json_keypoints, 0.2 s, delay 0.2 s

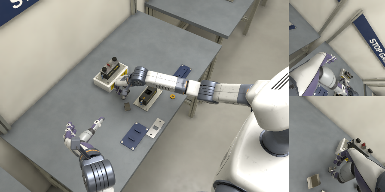R 715 -195 47, 0 0 -100, 100 0 0, 24, tips 15 27 124, 23 66 125, 6 66 125, -10 40 66, -21 39 59. L 554 182 442, 40 -88 -25, -79 -47 39, 96, tips 15 12 123, 21 -106 124, 4 -106 125, -13 -107 122, -28 -104 102. Camera 168 422 1175, 32 -48 -82, -84 -55 0
{"right": {"points": [715.4, -195.6, 167.1, 693.2, -195.0, 47.1, 737.0, -195.2, 47.0], "thumb": [14.7, 27.1, 124.4], "index": [23.3, 65.7, 125.2], "middle": [6.0, 66.2, 124.9], "ring": [-10.2, 40.5, 65.7], "little": [-21.1, 38.9, 59.4]}, "left": {"points": [505.9, 287.6, 472.0, 508.3, 154.5, 465.1, 600.0, 209.0, 419.7], "thumb": [15.0, 12.0, 123.1], "index": [21.1, -105.6, 124.2], "middle": [4.0, -106.2, 125.3], "ring": [-12.6, -106.9, 121.5], "little": [-28.2, -104.4, 102.2]}}

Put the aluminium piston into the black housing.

{"right": {"points": [714.6, -195.9, 165.0, 697.1, -195.3, 45.0, 731.8, -195.4, 44.9], "thumb": [14.7, 33.1, 124.4], "index": [23.3, 61.7, 125.2], "middle": [6.0, 62.2, 124.9], "ring": [-10.2, 40.5, 65.8], "little": [-21.2, 38.8, 59.0]}, "left": {"points": [505.7, 287.5, 472.1, 508.1, 154.4, 465.2, 599.8, 209.0, 419.8]}}
